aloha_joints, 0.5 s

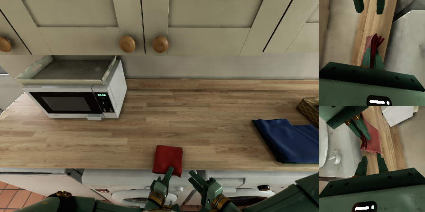R joints 47 45 -133 109 -44 -77 71, 277 -141 961, 76 53 -38, 45 0 89, 28. L joints 24 11 -106 73 -51 -76 57, 314 -53 926, 87 -47 -16, -19 0 -98, 10. Torso joints 544. Base. Head 0 46. Camera 99 0 1583, 70 0 -72, 0 -100 0
[0.417, 0.199, -1.850, 1.282, -0.890, -1.328, 1.001, 0.09, 0.816, 0.777, -2.317, 1.906, -0.777, -1.337, 1.232, 0.26, 0.544, 0.000, 0.000, 0.000, 0.001, 0.799]

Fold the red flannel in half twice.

[0.461, 0.255, -1.840, 1.448, -0.764, -1.299, 0.886, 0.05, 0.815, 0.776, -2.317, 1.905, -0.776, -1.339, 1.233, 0.26, 0.544, 0.000, 0.000, 0.000, 0.001, 0.800]
